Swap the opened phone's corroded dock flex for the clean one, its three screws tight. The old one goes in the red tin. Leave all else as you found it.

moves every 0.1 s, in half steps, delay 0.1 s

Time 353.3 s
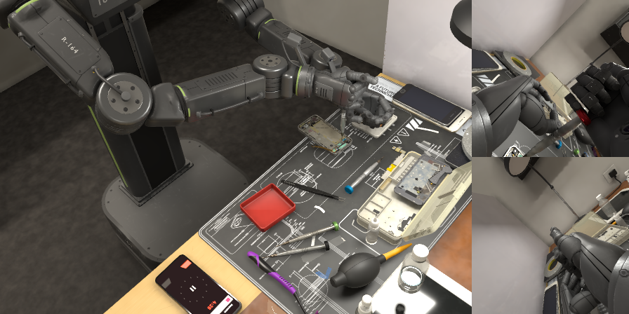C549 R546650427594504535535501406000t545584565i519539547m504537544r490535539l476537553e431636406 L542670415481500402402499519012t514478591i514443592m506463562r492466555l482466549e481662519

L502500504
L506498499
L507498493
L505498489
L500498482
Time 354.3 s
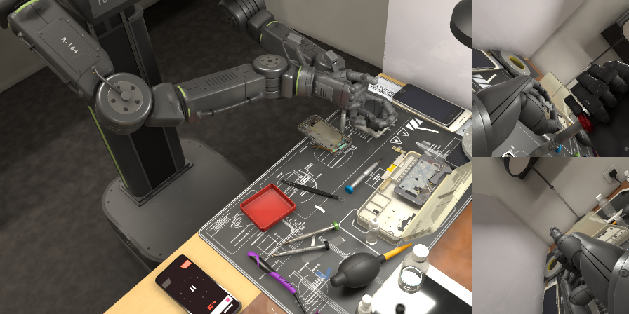C549 R546650427594504535535501406000t545584565i519539547m504537544r490535539l476537553e431636406 L544670413481500402402500519012t514478591i514443592m506463562r492466555l482466549e481662516

hold
hold
hold
hold
hold
R498496500
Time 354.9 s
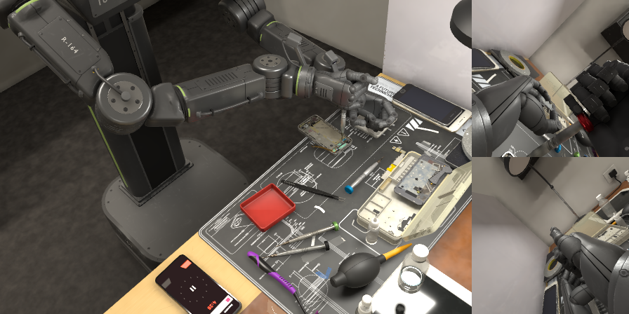C549 R546650427594504535535501406000t545584565i519539547m504537544r490535539l476537553e431636406 L544670413481500402402499519012t514478591i514443592m506463562r492466555l482466549e481662516

hold
hold
hold
hold
hold
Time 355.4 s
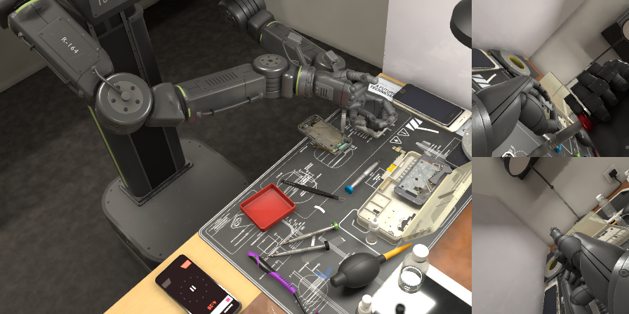C549 R546650427594504535535501406000t545584565i519539547m504537544r490535539l476537553e431636406 L544670413481500402402499519012t514478591i514443592m506463562r492466555l482466549e481662516

hold
R498496502
R498494502
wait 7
R498498498
hold
R498500498
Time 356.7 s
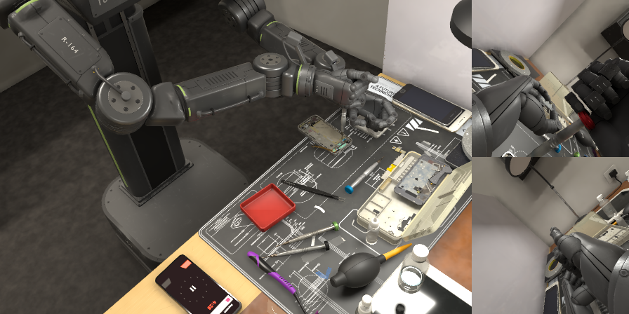C549 R546650427594504535535501406000t545584565i519539547m504537544r490535539l476537553e431635406 L544670413481500402402499519012t514478591i514443592m506463562r492466555l482466549e481662516

hold
R498500500
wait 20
R498500500
hold
hold
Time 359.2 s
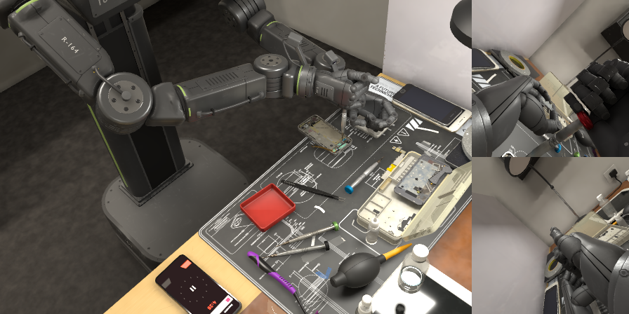C549 R546650427594504535535501406000t545584565i519539547m504537544r490535539l476537553e431635406 L544670413481500402402499519012t514478591i514443592m506463562r492466555l482466549e481662516

hold
hold
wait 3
R496500500
hold
hold
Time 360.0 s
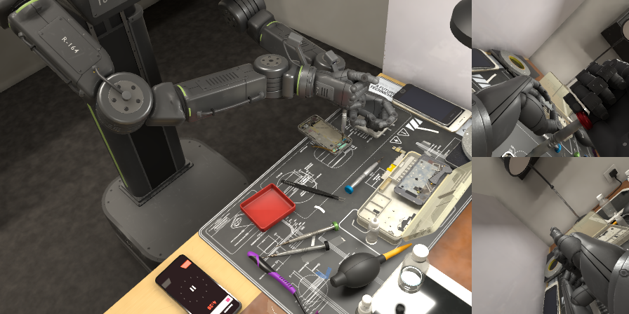C549 R546650427594504535535501406000t545584565i519539547m504537544r490535539l476537553e431636406 L544670413481500402402499519012t514478591i514443592m506463562r492466555l482466549e481662516

hold
R498500500
hold
hold
hold
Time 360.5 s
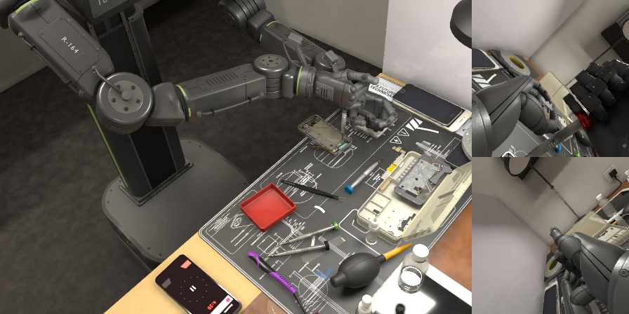C549 R546650427594504535535501406000t545584565i519539547m504537544r490535539l476537553e431636406 L544670413481500402402499519012t514478591i514443592m506463562r492466555l482466549e481662516

hold
hold
R496496500
hold
hold
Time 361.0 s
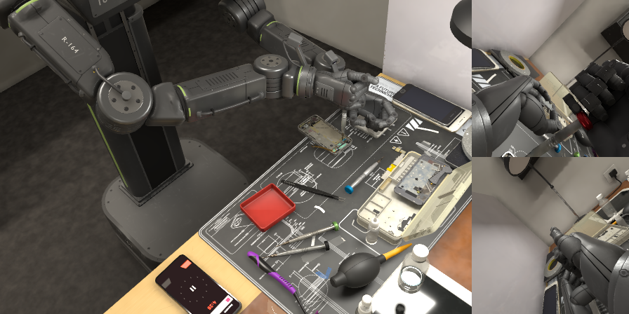C549 R546650427594504535535501406000t545584565i519539547m504537544r490535539l476537553e431636406 L544670413481500402402499519012t514478591i514443592m506463562r492466555l482466549e481662516

hold
hold
hold
hold
hold
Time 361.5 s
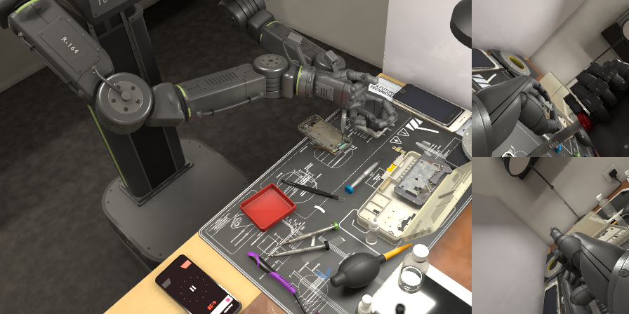C549 R546650427594504535535501406000t545584565i519539547m504537544r490535539l476537553e431636406 L544670413481500402402499519012t514478591i514443592m506463562r492466555l482466549e481662516

hold
hold
R498496500
R498494500
hold
hold
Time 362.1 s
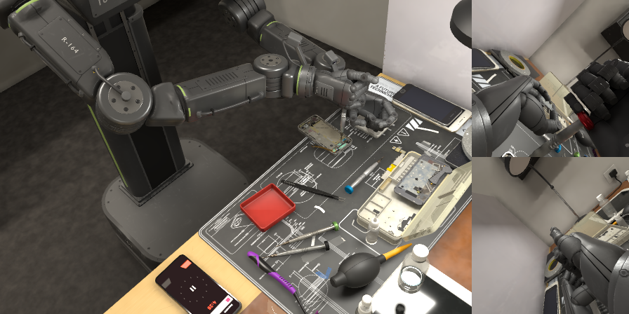C549 R546650427594504535535501406000t545584565i519539547m504537544r490535539l476537553e431636406 L544670413481500402402499519012t514478591i514443592m506463562r492466555l482466549e481662516

R496500500
hold
hold
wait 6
R500498502
R502496502
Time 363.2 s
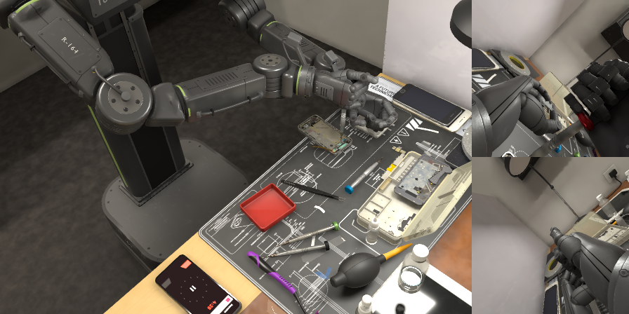C549 R546650427594504535535501406000t545584565i519539547m504537544r490535539l476537553e431636406 L544670413481500402402499519012t514478591i514443592m506463562r492466555l482466549e481662516

hold
R500498500
R498500500
hold
hold
hold
